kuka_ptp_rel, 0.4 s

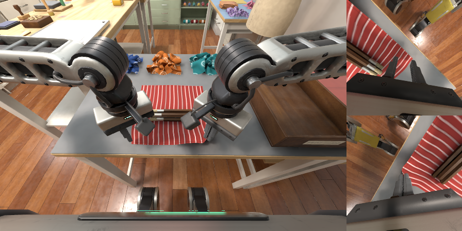R joints 98 37 -96 134 -85 85 -39, 281 -101 36, -1 -1 -100, 70 71 -1, 2. L joints 92 39 -90 134 -88 89 -54, 286 104 37, 0 0 -100, -50 86 0, 34. Torso joints 282. Base. Head 0 53. Camera 114 0 347, 61 0 -80, 0 -100 0

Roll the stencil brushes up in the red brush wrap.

R: GRIP(0.4)
L: PTP_REL {A1 -0.59, A2 -2.39, A3 0.33, A4 0.19, A5 -0.36, A6 0.34, A7 -13.49}
L: GRIP(56.0)
